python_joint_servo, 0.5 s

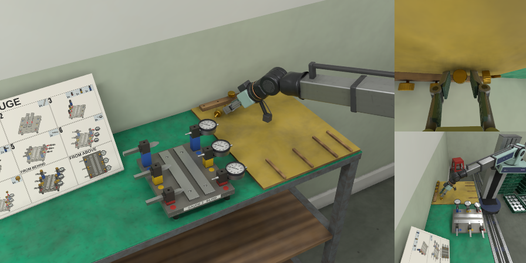R joints 65 79 137 137 -2 -34 3, 415 -802 29, 28 -65 -71, 92 39 0, 37. Torso joints 702. Base. Camera 1103 341 926, -35 -72 -60, -89 45 -3
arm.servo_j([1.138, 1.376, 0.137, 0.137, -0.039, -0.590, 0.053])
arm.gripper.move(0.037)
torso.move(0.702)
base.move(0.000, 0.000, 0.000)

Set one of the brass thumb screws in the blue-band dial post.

arm.servo_j([1.137, 1.407, 0.135, 0.135, -0.043, -0.625, 0.028])
arm.gripper.move(0.000)
